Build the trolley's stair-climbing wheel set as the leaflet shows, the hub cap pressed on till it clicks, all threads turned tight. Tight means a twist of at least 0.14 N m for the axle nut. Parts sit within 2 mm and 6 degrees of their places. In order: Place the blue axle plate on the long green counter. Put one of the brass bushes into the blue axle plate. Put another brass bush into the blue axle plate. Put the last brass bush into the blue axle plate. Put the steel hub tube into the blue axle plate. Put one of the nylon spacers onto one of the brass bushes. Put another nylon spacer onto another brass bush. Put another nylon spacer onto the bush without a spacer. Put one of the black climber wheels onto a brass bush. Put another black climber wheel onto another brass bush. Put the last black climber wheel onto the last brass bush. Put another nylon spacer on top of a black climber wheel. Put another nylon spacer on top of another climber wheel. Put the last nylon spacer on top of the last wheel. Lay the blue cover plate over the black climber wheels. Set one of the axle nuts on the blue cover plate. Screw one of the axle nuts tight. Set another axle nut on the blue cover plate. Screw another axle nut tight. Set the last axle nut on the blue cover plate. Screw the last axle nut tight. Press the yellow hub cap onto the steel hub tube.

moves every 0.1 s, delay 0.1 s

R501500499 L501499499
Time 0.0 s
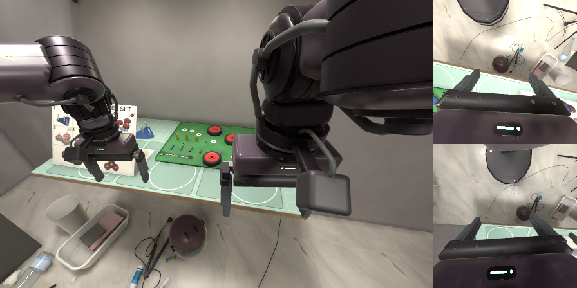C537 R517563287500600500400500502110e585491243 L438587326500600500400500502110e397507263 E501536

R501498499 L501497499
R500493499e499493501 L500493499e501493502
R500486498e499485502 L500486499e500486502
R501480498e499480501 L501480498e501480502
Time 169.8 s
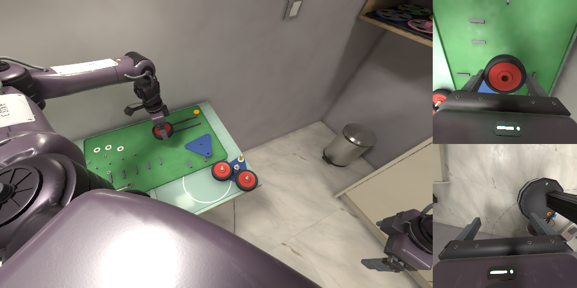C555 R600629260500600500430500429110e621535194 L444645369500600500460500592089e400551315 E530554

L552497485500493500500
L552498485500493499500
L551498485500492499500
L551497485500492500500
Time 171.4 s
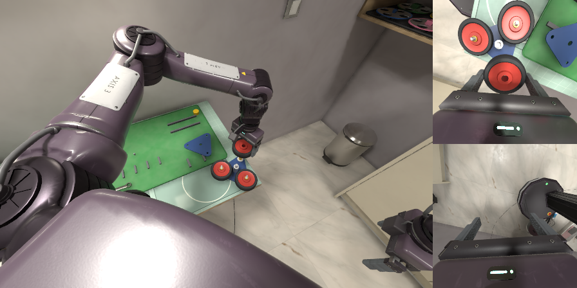C555 R600629260499600500430500429110e620535193 L526646347500600500431500572089e458547336 E530554

L498509500
L499505499
hold
hold
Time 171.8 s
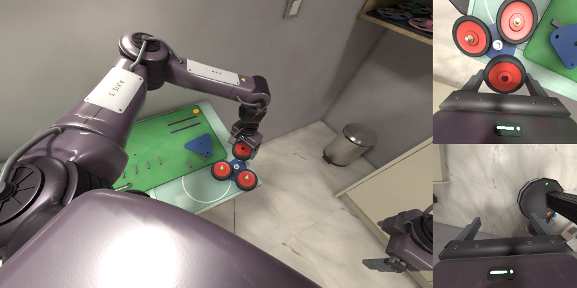C555 R600629260499600500430500429110e621535193 L526651347500600500431500572089e459550336 E530554

hold
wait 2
L497499500
hold
hold
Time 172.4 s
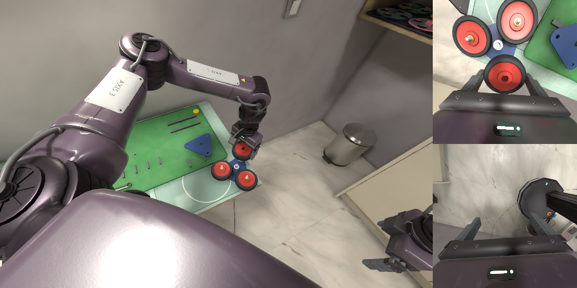C555 R600629260499600500430500429110e621535193 L526651347500600500431500572089e459550336 E530554

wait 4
L498501500
L498504501
L498508500503500497500
L498510499506500495500
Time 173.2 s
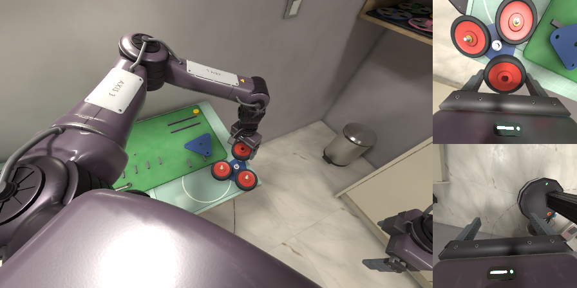C555 R600629260499600500430500429110e621535193 L525652347500600500431500572089e459550336 E530554

L497508498506499494500
L498505497504500495500
L498503498503500497500
L499503500
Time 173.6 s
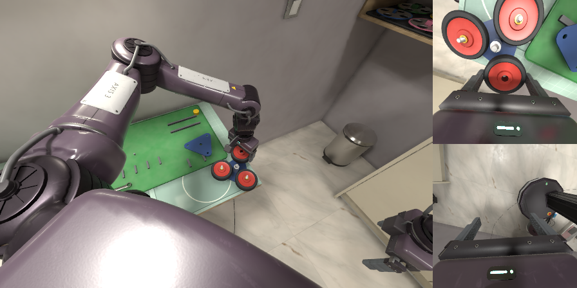C555 R600629260499600500430500429110e621535193 L525656347508599508430500572089e454552336 E530554

L500502500
L500500500
L500500500
L500500501
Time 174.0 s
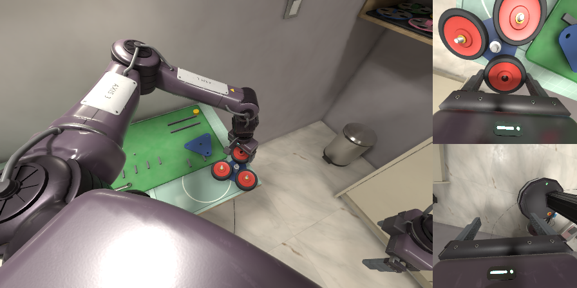C555 R600629260499600500430500429110e621535193 L525657347508599509430500572089e453553336 E530554

L500500501499500500500
L500499501498500501500
L500500501498500503500
L499501500497500504500
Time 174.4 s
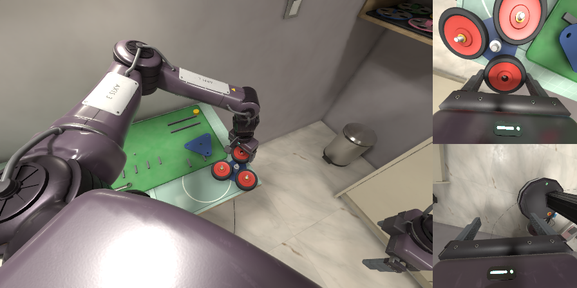C555 R600629260499600500430500429110e621535194 L526657347507599507430500572089e455553336 E530554

L499502500496500504500
L499501499496500504500
L499499499498500503500
hold
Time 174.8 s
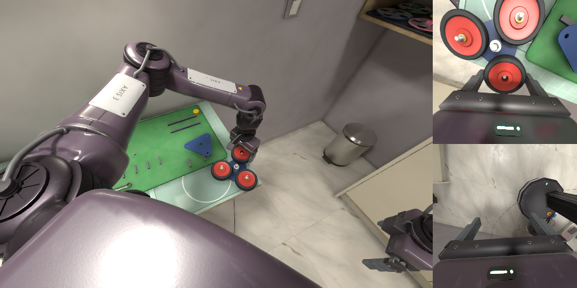C555 R600629260499600500430500429110e621535193 L525658347501600501430500572089e460554336 E530554

L498499499
hold
hold
hold
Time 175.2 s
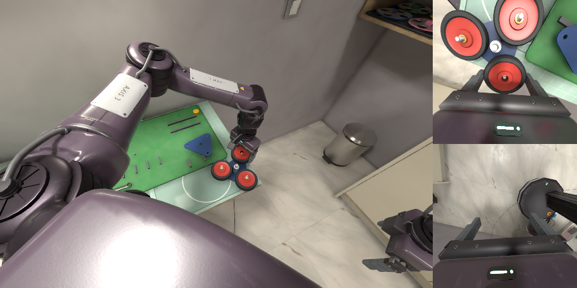C555 R600629260499600500430500429110e621535193 L525658347500600500430500572089e460554336 E530554

L499504500
L499509499
L499511499e507505499
L499510500e507504499
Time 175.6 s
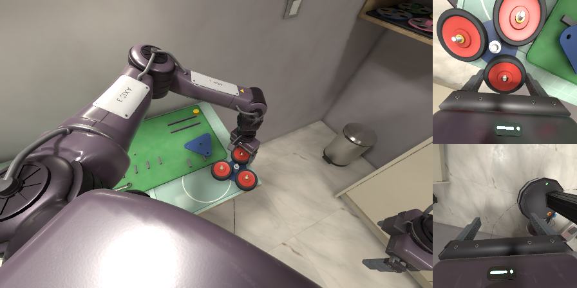C555 R600629260499600500430500429110e621536193 L525661347500600500430500572089e461555336 E530554

L499508499
L499506499
hold
hold
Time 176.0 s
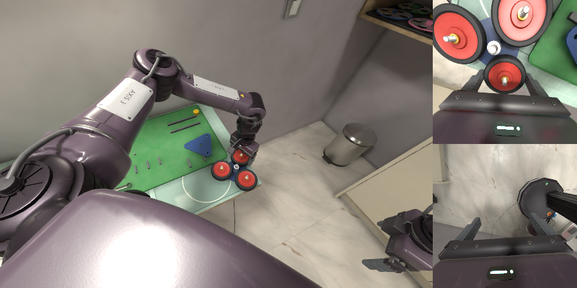C555 R600629260499600500430500429110e621535193 L525665347500600500430500572089e462557335 E530554

hold
L499500499500500500515
hold
hold
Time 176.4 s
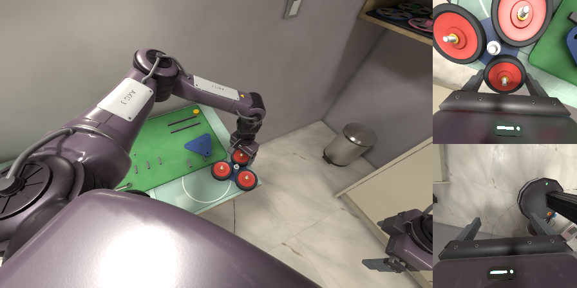C555 R600629260499600500430500429110e621535193 L525665347500600500430500572089e462557335 E530554

hold
hold
hold
L498499500
hold
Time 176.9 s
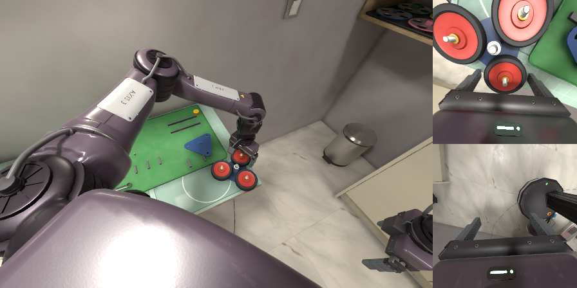C555 R600629260499600500430500429110e621535193 L525665347500600500430500572104e462557335 E530554

hold
hold
L499486499
L498472499
L492461500
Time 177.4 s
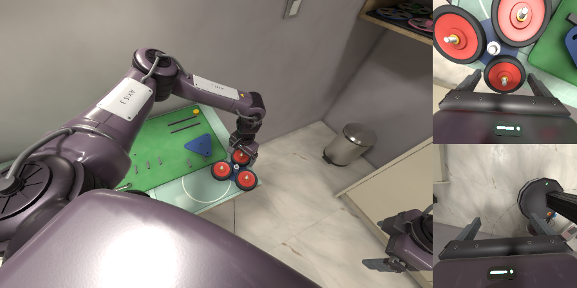C555 R600629260499600500430500429110e621535193 L525663347500600500430500572104e462556335 E530554

L482459501500500500460e478478502
L468470503499501500460e468480501
L455484504499501500460e460488499
L449494505500501500460e456495496
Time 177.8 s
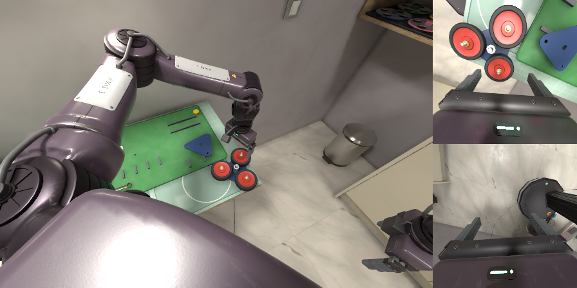C555 R600629260499600500430500429110e621536194 L517647348500600500431500572100e450547337 E530554

L448500505500501500460e456498493
L448502505500501500473e457500490
L448500505
L448500504500501501500
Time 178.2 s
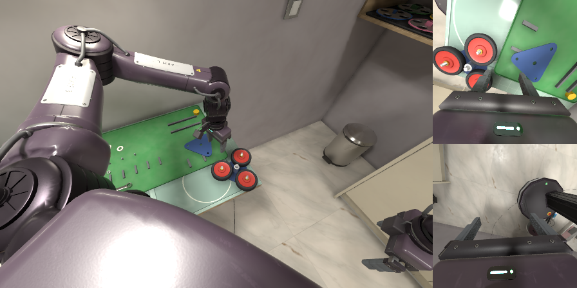C555 R600629260499600500430500429110e621536193 L495646350501600500432500573056e430546333 E530554

L448501504
L448501504500501500500
L448501504500502500500
L448501504
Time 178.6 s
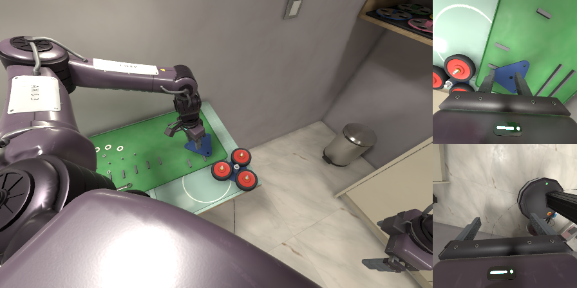C555 R600629260499600500430500429110e621535194 L472647353500600500433500574044e410547324 E530554

L448501505500501500500
L449501505500501500500
L449501504500501501500
L449500504500501501500
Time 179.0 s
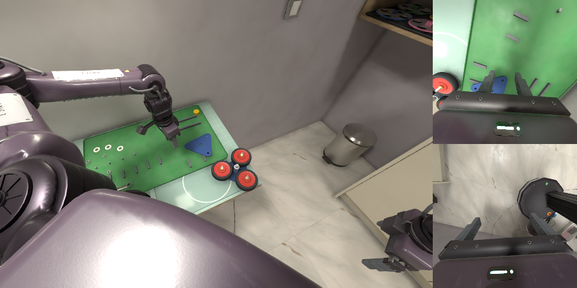C555 R600629260499600500430500429110e621535194 L449647355501600500435501576044e396551312 E530554

L449500504500501500500
L449501504500501500500
L449501504501501501500
L449500504501501501500
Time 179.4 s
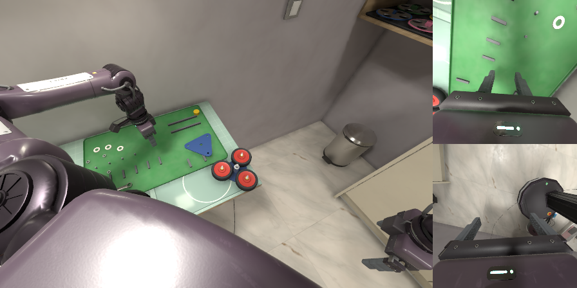C555 R600629260499600500430500429110e621535194 L426648358501600499436501577044e387554300 E530554

L449500504500501500500
L449501504500501500500
L451502504e498505494
L455506503500501501500
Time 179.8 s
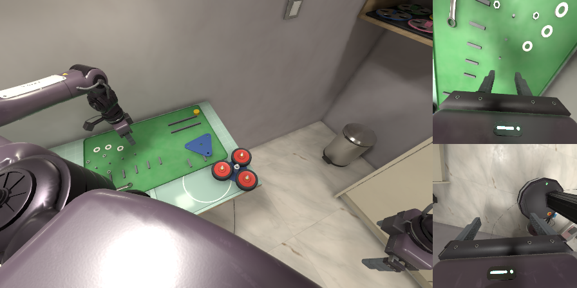C555 R600629260500600500430500429110e622535194 L404649360501600500437501578044e384555293 E530554

L462511503
L475515501
L488516501
L496509500
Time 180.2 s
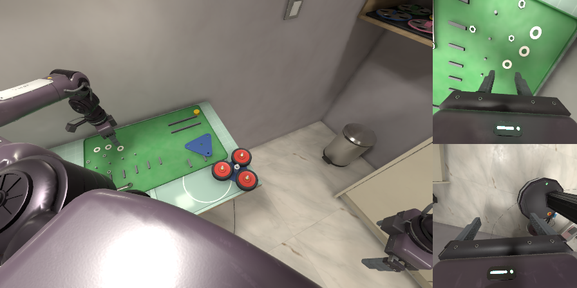C555 R600629260500600500430500429110e622535194 L387654362500600499438501578044e384556294 E530554

L499502498
hold
hold
hold
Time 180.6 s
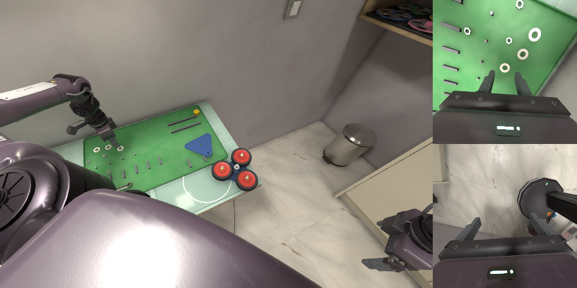C555 R600629260500600500430500429110e622535194 L386657362500600500438500578044e385555295 E530554

hold
L502499499
L503499499
hold
hold
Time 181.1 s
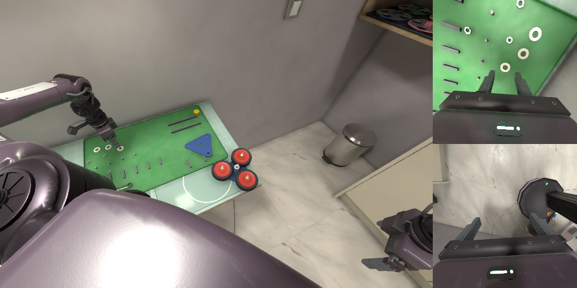C555 R600629260500600500430500429110e622535194 L386657362500600500438500578044e385555295 E530554

hold
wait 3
L500508498
L500518498
L500521498
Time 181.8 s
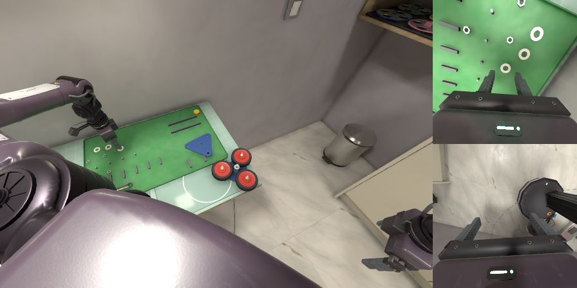C555 R600629260500600500430500429110e622535194 L386660362500600500438500578044e385555296 E530554

L499519498
L499514498
L501508499
L501503499
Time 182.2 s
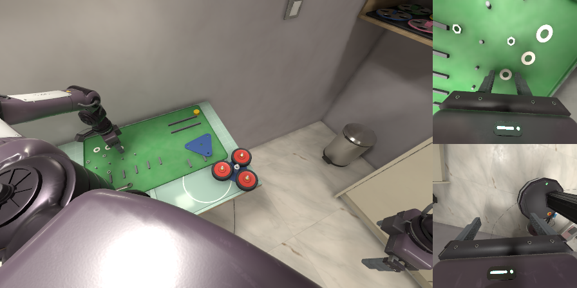C555 R600629260500600500430500429110e622535194 L386668361500600499438500578044e388555300 E530554

L501500499
hold
L500499498501500500460
L500499499501500500460
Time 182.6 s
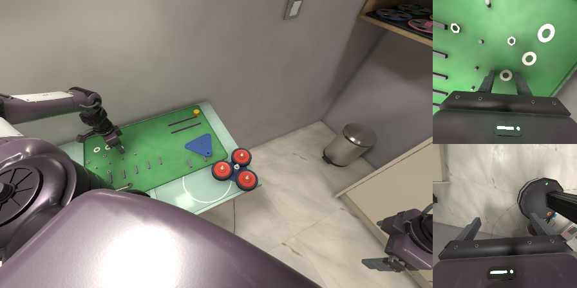C555 R600629260500600500430500429110e622535194 L386668361500600500438500578044e388555301 E530554

L500498499500500500460
hold
hold
L501499499500500500471
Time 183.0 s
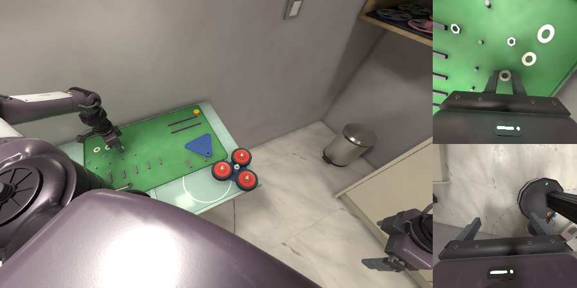C555 R600629260500600500430500429110e622535194 L386668361500600500438500578027e388555300 E530554

hold
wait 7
L499499498
hold
hold
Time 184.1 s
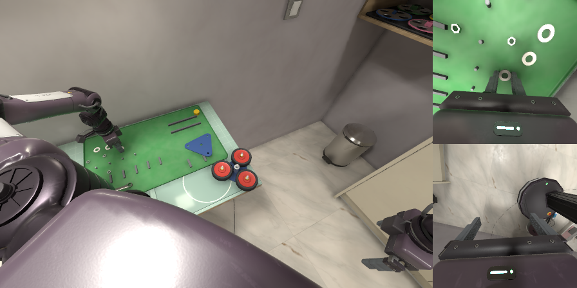C555 R600629260500600500430500429110e622535194 L386668361500600500438500578027e388555300 E530554

hold
L501486499
L502471499
L507460497
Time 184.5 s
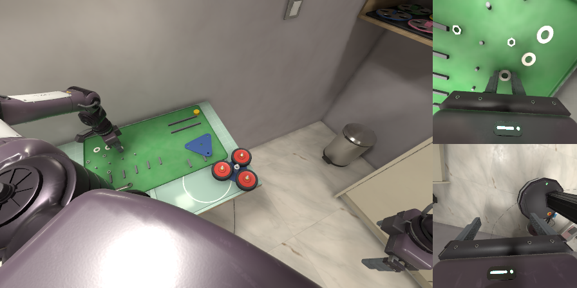C555 R600629260500600500430500429110e622535194 L386666361500600500438500578027e387555299 E530554

L514457494500501500500
L529466490
L543479487
L549490485499501500500
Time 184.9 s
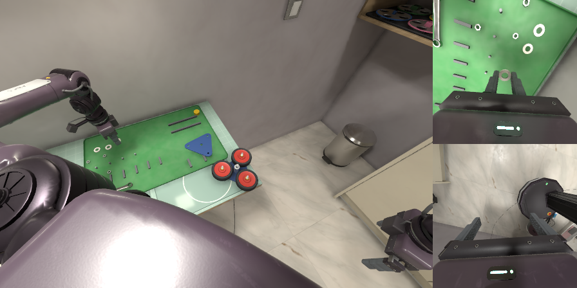C555 R600629260500600500430500429110e622536194 L393650359500600501439500579027e383556291 E530554

L550496484499502500500
L551498485500502500500
L551498484
L551498484500502499500
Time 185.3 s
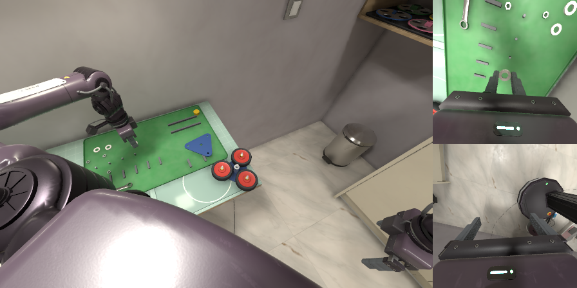C555 R600629260500600500430500429110e622535194 L415647353499600500440499580027e383555291 E530554

L551498484
L551498485500502499500
L551498485
L550498484500502500500
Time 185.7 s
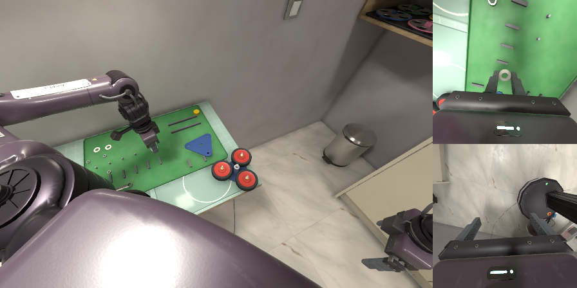C555 R600629260500600500430500429110e622535194 L438647347500600500442500582027e387554299 E530554

L550498484
Re500500502 L550498485500502500500e529493534
L550498484e534490535
L550497485500502499500e536491533
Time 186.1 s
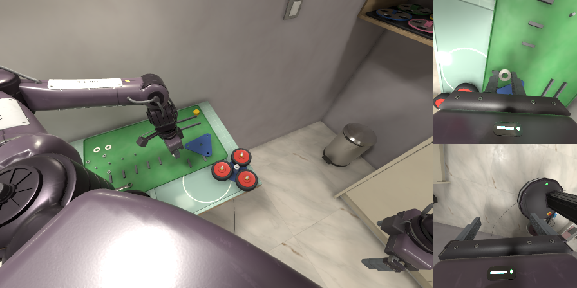C555 R600629260500600500430500429110e621535194 L460646340499600500445499583027e397552313 E530554

L550498484e540494531
L550498484500502500500
L550498485500502500500
L550498485
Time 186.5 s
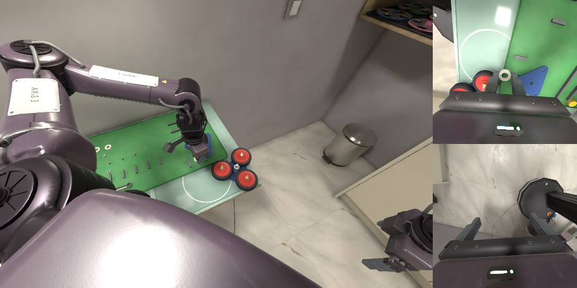C555 R600629260500600500430500429110e621535194 L483645333499600501447499585027e415548327 E530554

L550498485500501499500
L549498485500502499500e551497514
L549498484
L549499485500502500500
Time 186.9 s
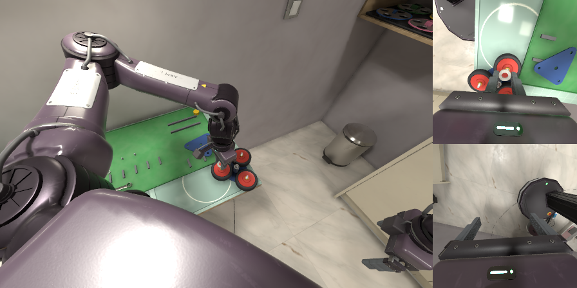C555 R600630260499600500430500429110e621536194 L505645327500600500449500586027e437549335 E530554

L547501486
L537505489
L524511492
L511513496
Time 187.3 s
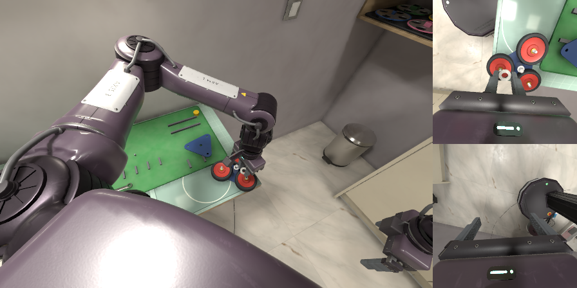C555 R600631260499600500430500429110e621536194 L525647321499600500450499587027e459551336 E530554

L501513499e507505499
L498512500
L499509500
hold
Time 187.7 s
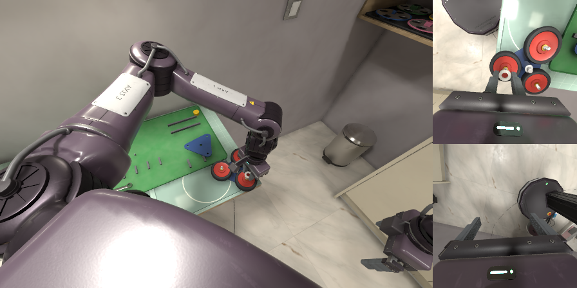C555 R600630260499600500430500429110e621536194 L528652320500600500450500587027e463554336 E530554

hold
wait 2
L498500500
hold
L497500500
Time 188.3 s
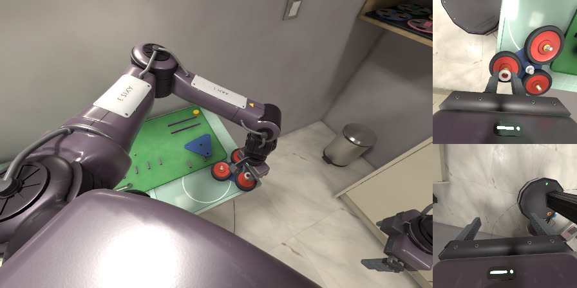C555 R600630260499600500430500429110e621536194 L528654320500600500450500587027e463555335 E530554

L497500501
hold
hold
hold
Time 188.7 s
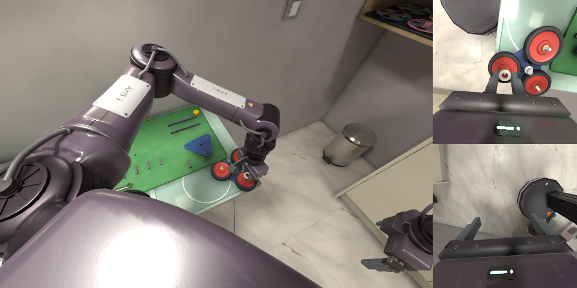C555 R600630260499600500430500429110e621536194 L528654320500600500450500587027e463555336 E530554

hold
hold
hold
hold
hold
L499499499
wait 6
L499502500
L499505500500500499500
L498508500502501496500
L498510499504500494500
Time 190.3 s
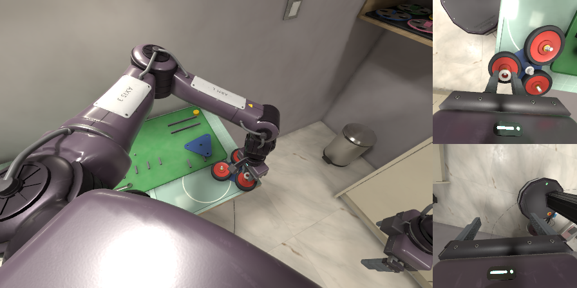C555 R600630260499600500430500429110e621536194 L528655320500600500450500587027e463555336 E530554

L498508498504500493500
L497505499503500493500
L498504499
L499504500
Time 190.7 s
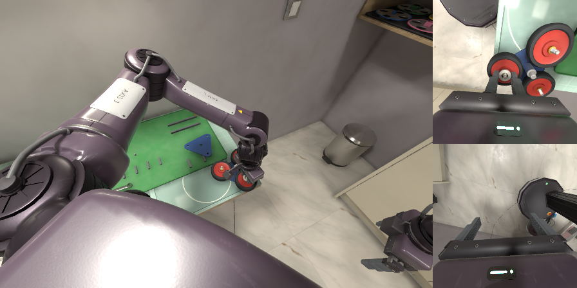C555 R600630260499600500430500429110e621536194 L528659320510599506450500587027e457558336 E530554

L500502500
L501500500
L501500500
L500500500
